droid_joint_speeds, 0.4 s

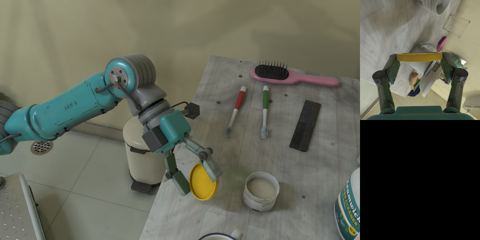R joints 39 23 104 -32 -79 -81, 771 -535 79, 17 -82 -55, 47 -42 77, 71. Camera 559 -840 619, 34 61 -72, 87 -49 0

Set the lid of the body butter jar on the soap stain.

[-0.01, -0.03, 0.09, 0.18, 0.01, 0.63, 0.36]
